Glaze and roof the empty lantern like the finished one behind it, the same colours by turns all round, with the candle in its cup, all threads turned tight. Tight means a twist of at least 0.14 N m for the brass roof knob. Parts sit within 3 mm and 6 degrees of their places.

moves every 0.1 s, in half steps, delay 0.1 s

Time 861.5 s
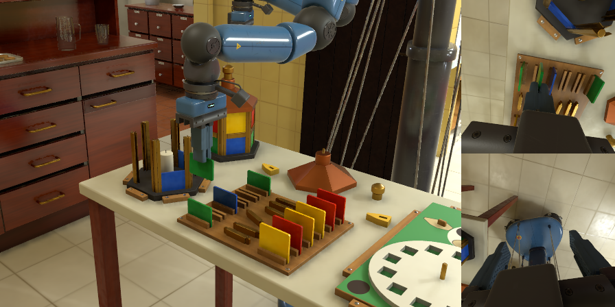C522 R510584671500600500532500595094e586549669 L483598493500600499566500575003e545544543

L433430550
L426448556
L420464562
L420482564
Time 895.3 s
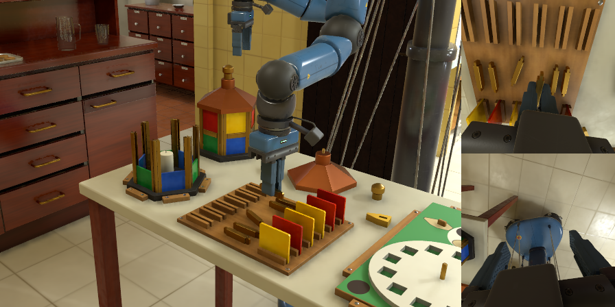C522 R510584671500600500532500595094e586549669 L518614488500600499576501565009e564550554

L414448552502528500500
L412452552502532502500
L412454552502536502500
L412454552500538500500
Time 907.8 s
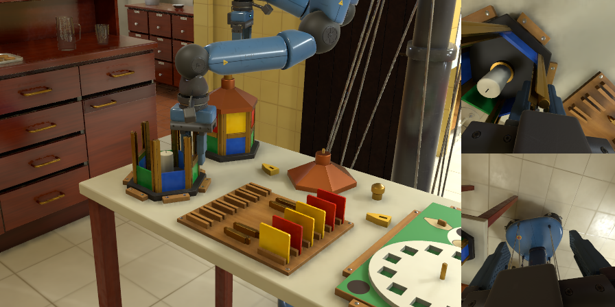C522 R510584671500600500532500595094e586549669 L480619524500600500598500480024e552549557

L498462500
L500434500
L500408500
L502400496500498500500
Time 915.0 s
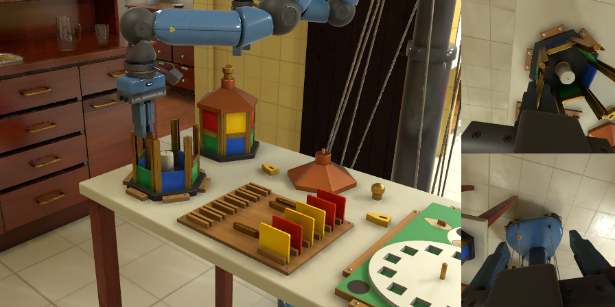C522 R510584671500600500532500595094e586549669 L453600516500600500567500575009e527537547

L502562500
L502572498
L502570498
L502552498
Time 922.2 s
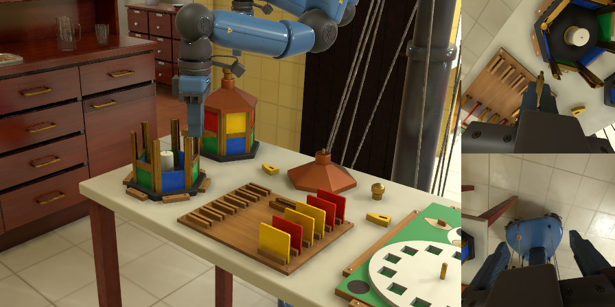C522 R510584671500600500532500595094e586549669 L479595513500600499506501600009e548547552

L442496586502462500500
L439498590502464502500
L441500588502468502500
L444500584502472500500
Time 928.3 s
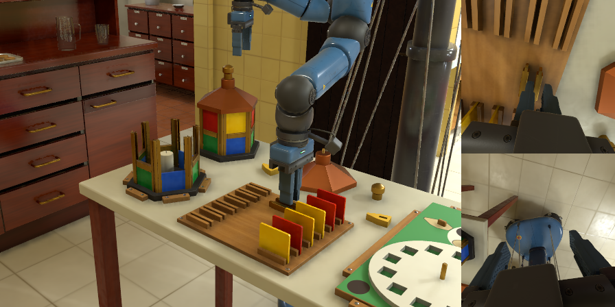C522 R510584671500600500532500595094e586549669 L532629495501600500564500577015e571551562

L500514498
hold
hold
L500500500500500500485
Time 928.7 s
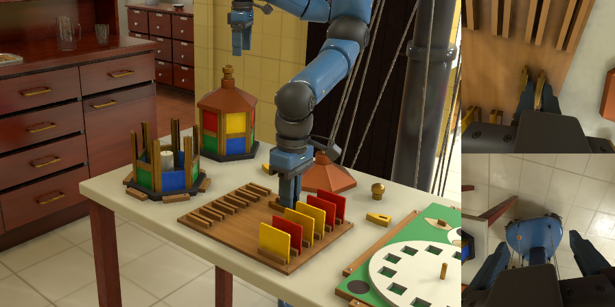C522 R510584671500600500532500595094e586549669 L532631495501600500564500577015e570551562

hold
hold
hold
hold
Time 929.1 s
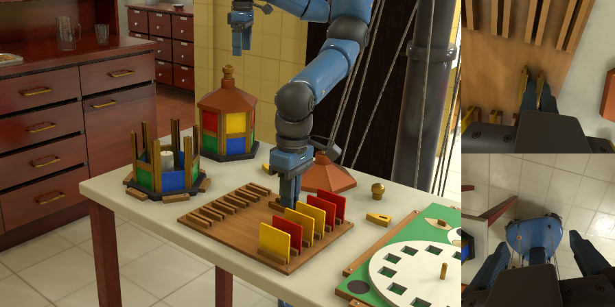C522 R510584671500600500532500595094e586549669 L532631495501600500564500577009e570551562

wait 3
L500494500
L500476500
L498454504
L488432512500500502500
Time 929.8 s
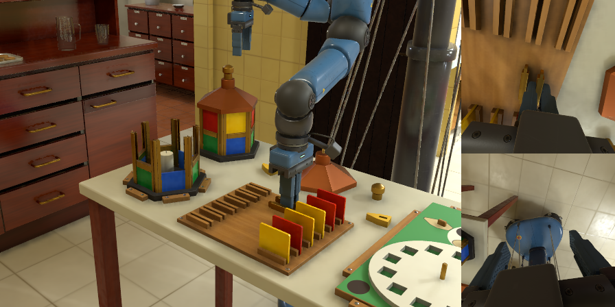C522 R510584671500600500532500595094e586549669 L532629495501600500564500577009e571551562

L471420523
L451428539
L434442552502502500500
L426454558
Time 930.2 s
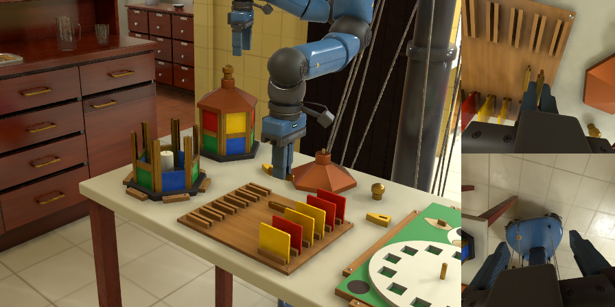C522 R510584671500600500532500595094e586549669 L524612501500600499564501577009e572552565

L422460560
L422464560502502500500
L422462560
L420462560500502500500
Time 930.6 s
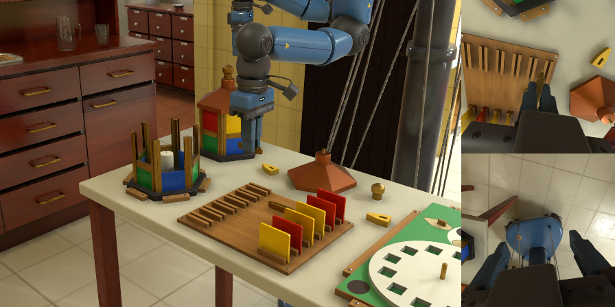C522 R510584671500600500532500595094e586549669 L508603514500600500565500576009e569551563

L420466562
L420472562502502502500
L418480562502502502500
L420490562
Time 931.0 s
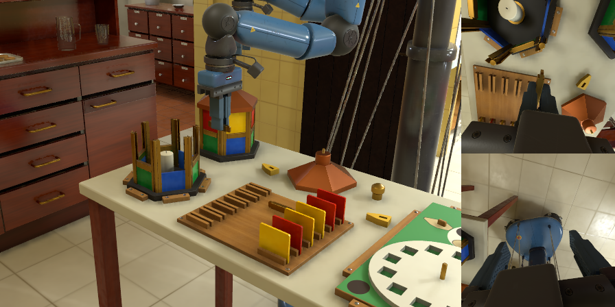C522 R510584671500600500532500595094e586549669 L490596528500600500566500575009e560551561

L426496558
L443500544
L463500529
L482500513500502500500
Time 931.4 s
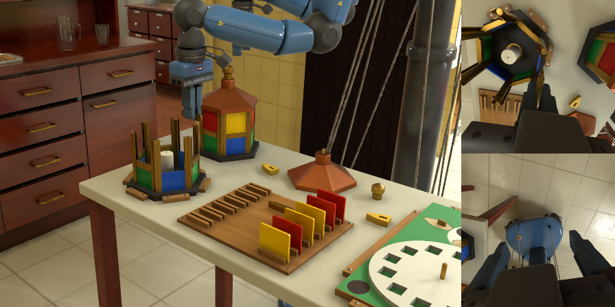C522 R510584671500600500532500595094e586549669 L476596539500600500566500575009e552549560

hold
hold
hold
hold
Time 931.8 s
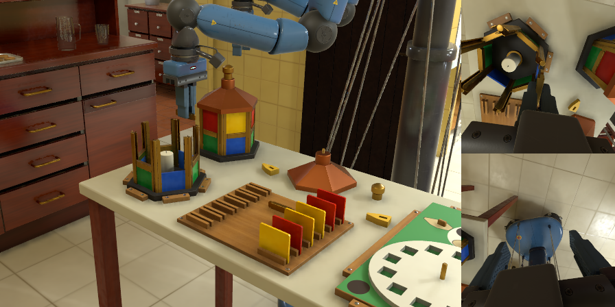C522 R510584671500600500532500595094e586549669 L475596540500600499567500574009e551549560

hold
L502500500
L504502498502500500500
L502508498
L502514500
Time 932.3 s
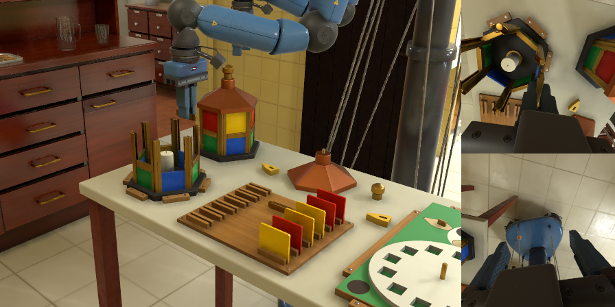C522 R510584671500600500532500595094e586549669 L475597539500600500567500574009e551549560

L500518500
L500522500
L500540500
L502560500
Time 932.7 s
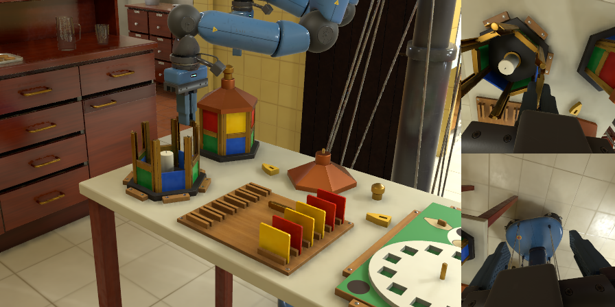C522 R510584671500600500532500595094e586549669 L475603540500600500567499574009e552549560

L500568500
L500568500
L500552500
L502532500
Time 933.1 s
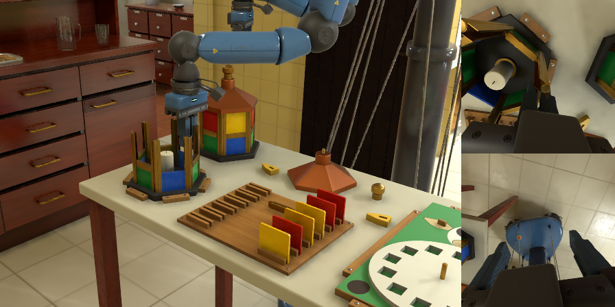C522 R510584671500600500532500595094e586549669 L475616540501600501567499574009e552549560

L502514500
hold
hold
hold
L500500500500500500515
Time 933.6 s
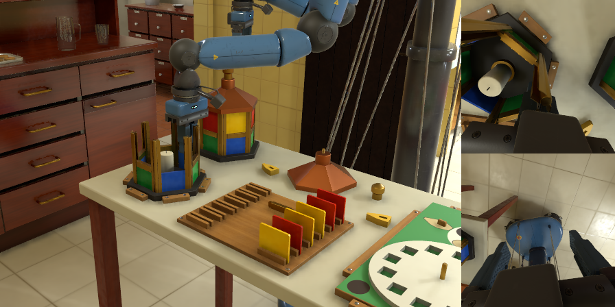C522 R510584671500600500532500595094e586549669 L475619540500600500567500574009e551549560

hold
hold
hold
hold
hold
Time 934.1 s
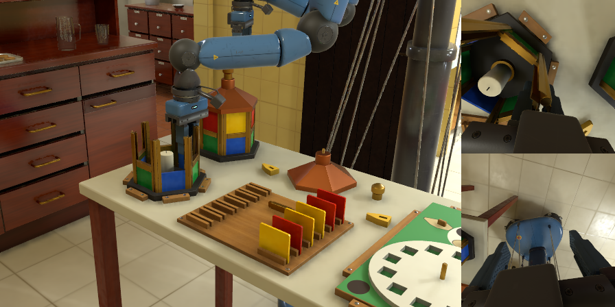C522 R510584671500600500532500595094e586549669 L475619540500600500567500574024e551549560

L500488500
L500466500
L500440500
L502416500
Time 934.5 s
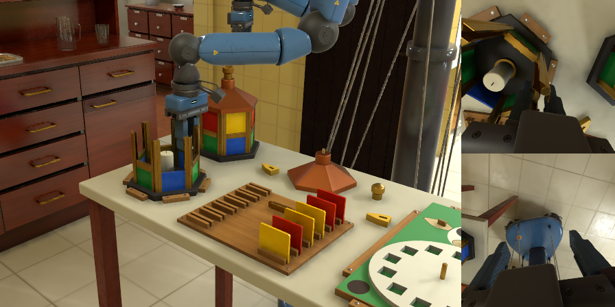C522 R510584671500600500532500595094e586549669 L475611540500600500567500574024e552549560

L502404498
L504402496
L516424484
L539462465
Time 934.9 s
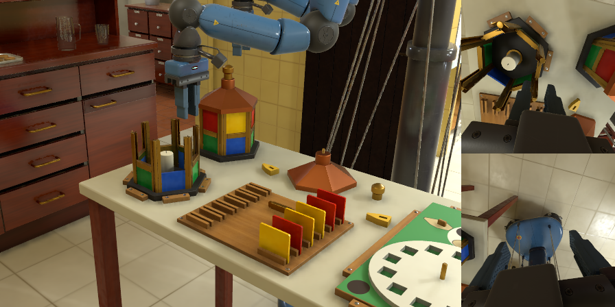C522 R510584671500600500532500595094e586549669 L477592538500600500567500574024e552549560

L555498450500498500500
L566526440
L570542438
L568548438
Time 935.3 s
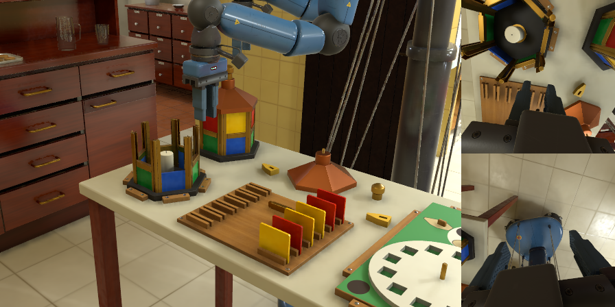C522 R510584671500600500532500595094e586549669 L490596526499600500566500575024e561551560

L566550440
L566552440
L566552440
L566552440498498500500
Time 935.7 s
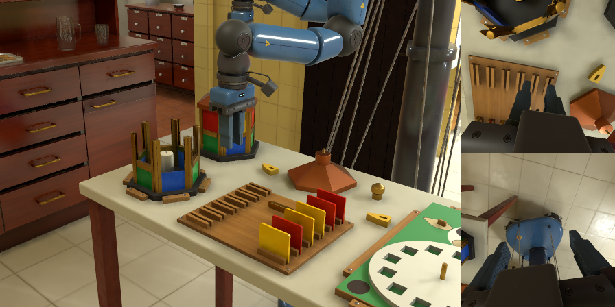C522 R510584671500600500532500595094e586549669 L505607512499600501566500575024e567551562

L566552440
L566552440
L566550440500498498500
L562548444
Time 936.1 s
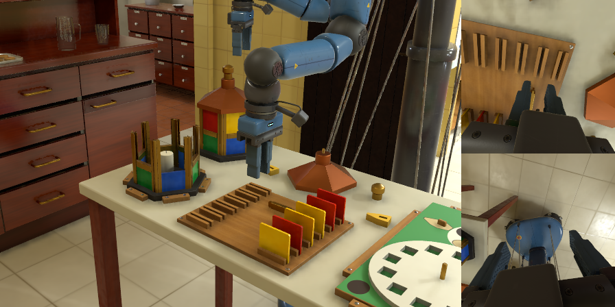C522 R510584671500600500532500595094e586549669 L519619499500600501565500576024e569551561

L551540451
L537530465498500500500
L521516479
L508506492
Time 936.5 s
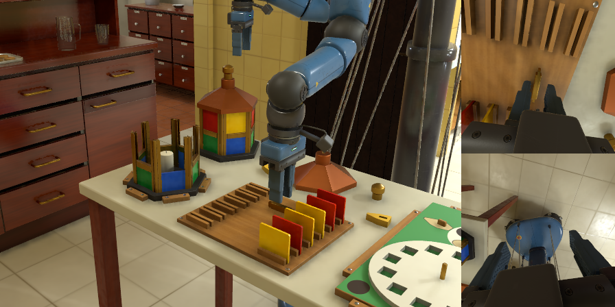C522 R510584671500600500532500595094e586549669 L528626491499600501565500576024e568551558

hold
hold
hold
L500510498
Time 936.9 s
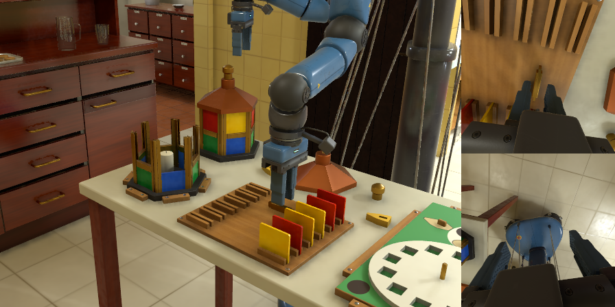C522 R510584671500600500532500595094e586549669 L528626491500600500565500576024e568551558

L500522498500498500500
L498524500500496500500
L498520500
L500512500
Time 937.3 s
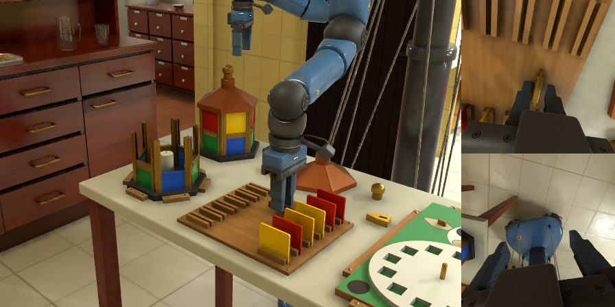C522 R510584671500600500532500595094e586549669 L528631491500600500564500577024e567551557

hold
hold
hold
L500500500500500500476
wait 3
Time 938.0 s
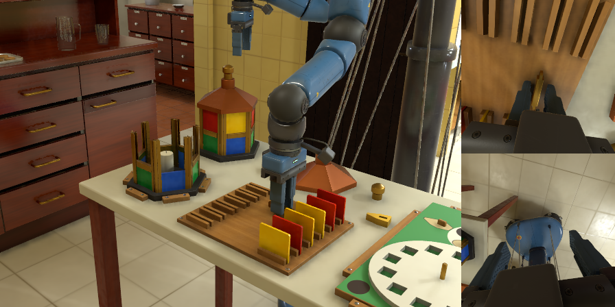C522 R510584671500600500532500595094e586549669 L528631491500600500564500577024e567551557

hold
hold
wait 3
L500498500
L500486500
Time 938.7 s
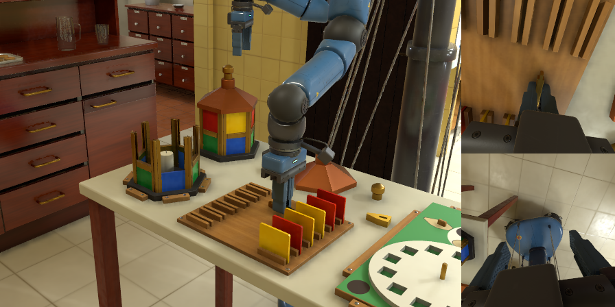C522 R510584671500600500532500595094e586549669 L528631491500600500564500577009e567551557

L500466500
L490444504498496500500
L474426511500492500500
L453426519500484498500
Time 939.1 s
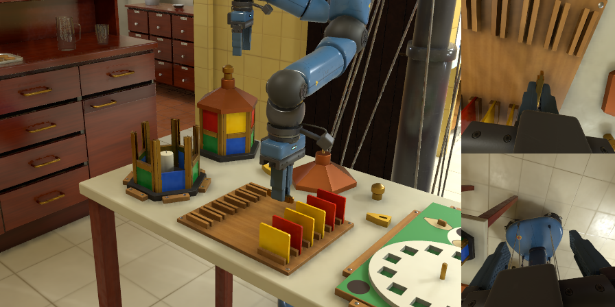C522 R510584671500600500532500595094e586549669 L525620492500600499561501579009e568551559

L435440522500474500500
L427454524502468500500
L429464524502466500500
L435470522500464500500
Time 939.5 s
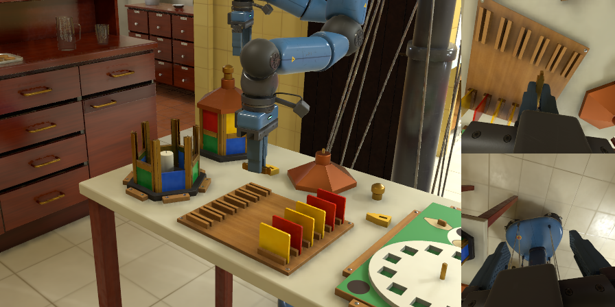C522 R510584671500600500532500595094e586549669 L512610497501600500545500589009e565551557

L441474520500464502500
L441474520500466502500
L443474520500466500500
L443472520500464500500
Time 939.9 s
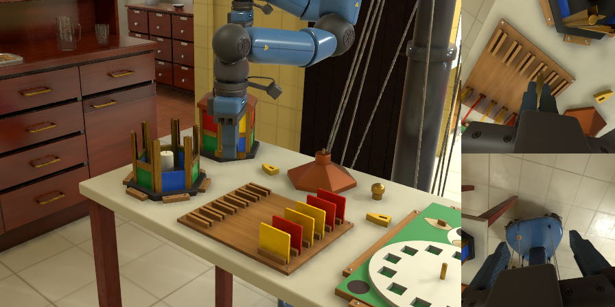C522 R510584671500600500532500595094e586549669 L499604501500600499520501598009e560550554

L441474520502464502500
L439474520502466502500
L437476522500466500500
L433480524500466500500
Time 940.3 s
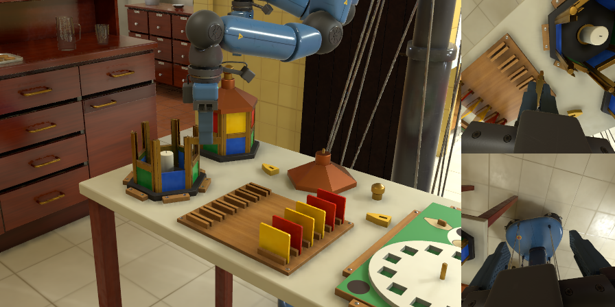C522 R510584671500600500532500595094e586549669 L484598507500600499490501599009e550547551

L429486526500466500500
L435492522500472502500
L450498517500482502500
L470500511500490500500
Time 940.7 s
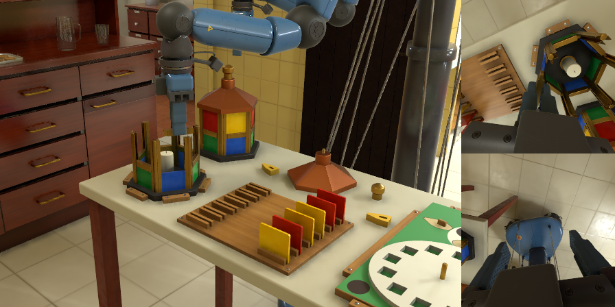C522 R510584671500600500532500595094e586549669 L470596512500600499470501595009e541544549

hold
hold
L502498500
hold
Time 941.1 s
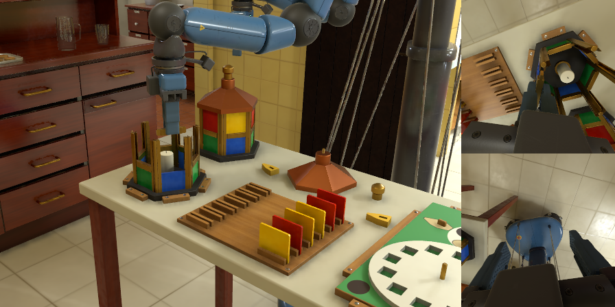C522 R510584671500600500532500595094e586549669 L469596512501600499468501595009e539543549

hold
L500508500502502502500
L500516502
L502520502
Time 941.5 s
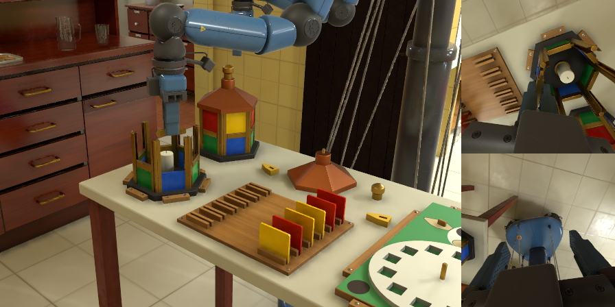C522 R510584671500600500532500595094e586549669 L469598512500600500469500595009e540544549

L502522502
L500540500
L500558500
L500568500
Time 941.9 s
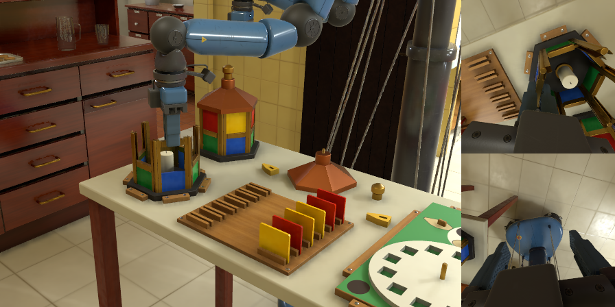C522 R510584671500600500532500595094e586549669 L469607512500600500469500595009e540544549

L500568500
L500552500
L500532500
L500512500
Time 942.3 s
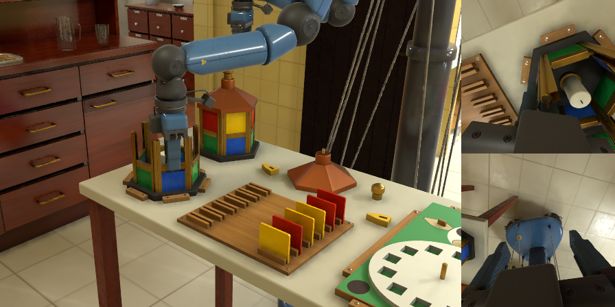C522 R510584671500600500532500595094e586549669 L469618512500600500469500595009e538543548

hold
hold
L500500500
L500500500500500500515
hold
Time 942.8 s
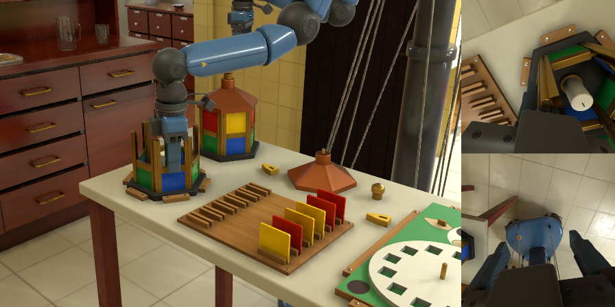C522 R510584671500600500532500595094e586549669 L469619512500600500469500595009e538543548

hold
hold
L500496500
L500476500
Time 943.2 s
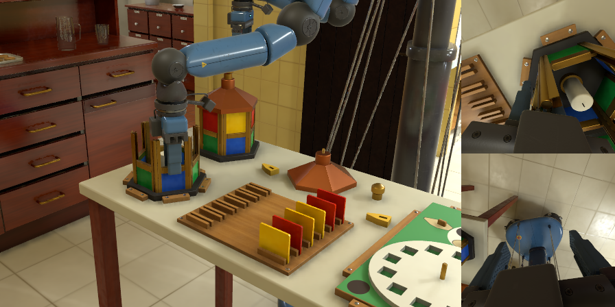C522 R510584671500600500532500595094e586549669 L469619512500600500469500595024e538543548

L500450500
L500424500
L502404498
L506400496
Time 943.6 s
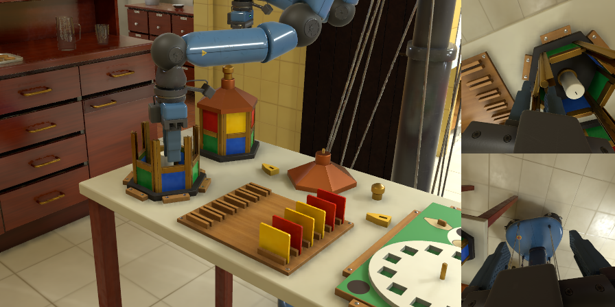C522 R510584671500600500532500595094e586549669 L469606512499600500469500595024e540544549

L514410488500504498496
L535446465500514498500
L556482442500522500500
L568512432500528500500
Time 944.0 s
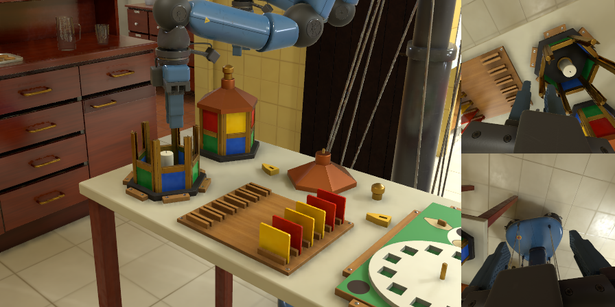C522 R510584671500600500532500595094e586549669 L472591509500600500474500596024e541544548

L570528430500534500500
L568534434500536498500
L562532438498536498500
L558530442498538500500
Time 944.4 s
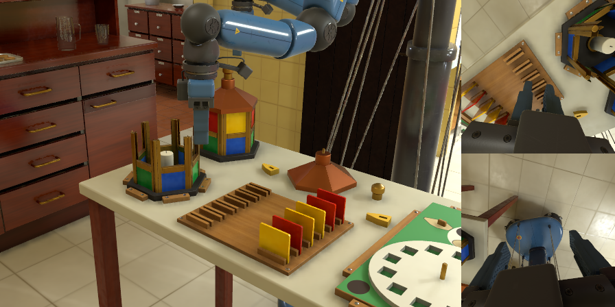C522 R510584671500600500532500595094e586549669 L489596492500600501501499600020e549546544

L558528444500538500500
L558528444500536500500
L558528442498536500500
L558528442498538500500
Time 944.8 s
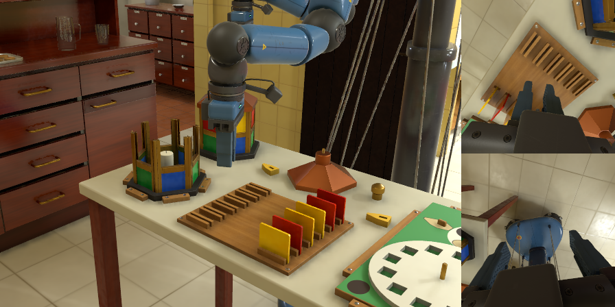C522 R510584671500600500532500595094e586549669 L501603480499600501529499596020e553546540

L560530440498538500500
L564532436498536500500
L566532434500534498500
L564532436500530498500
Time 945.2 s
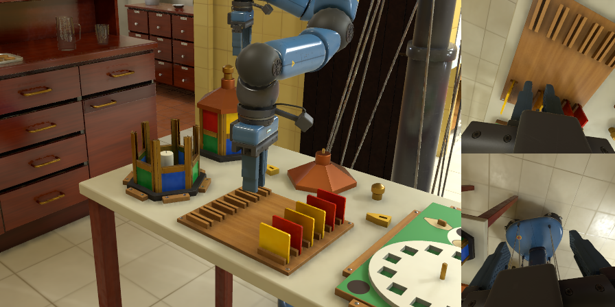C522 R510584671500600500532500595094e586549669 L515610466500600500554500584020e555544533

L558530444498524500500
L539528461498514500500
L521526479500506500500
L508530492
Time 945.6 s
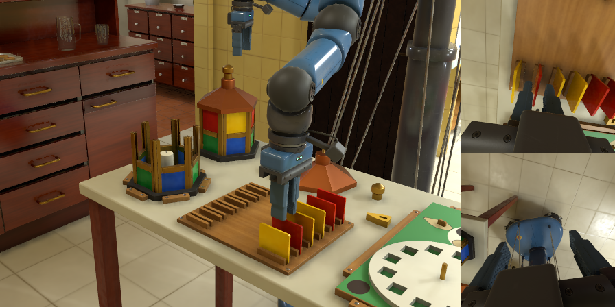C522 R510584671500600500532500595094e586549669 L525617455500600501566500575020e556541526

L502534498498502500500
L500522500
hold
hold
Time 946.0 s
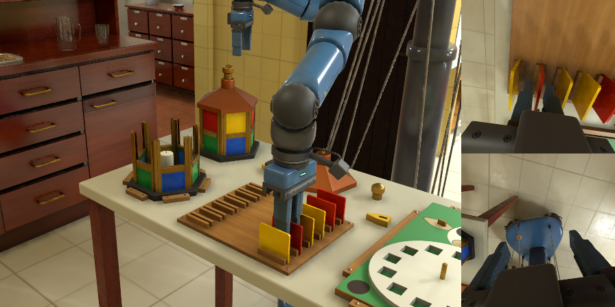C522 R510584671500600500532500595094e586549669 L526622455500600500567500574020e556540525

hold
L500500500500500500480
hold
hold
hold
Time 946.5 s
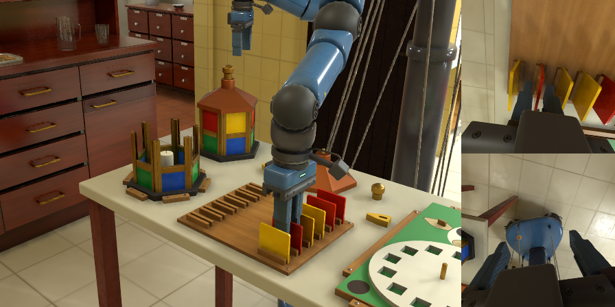C522 R510584671500600500532500595094e586549669 L526622455500600500567500574020e556540525

hold
hold
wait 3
L500498500
L500484500
